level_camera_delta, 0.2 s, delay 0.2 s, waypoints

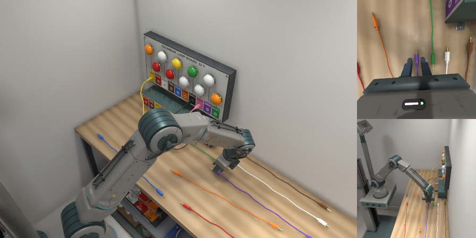R 169 920 710, -26 94 22, 66 0 75, 22. Base. Camera 960, 1 68 74, 100 -1 0

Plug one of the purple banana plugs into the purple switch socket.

R500521500500503500500 B500500500
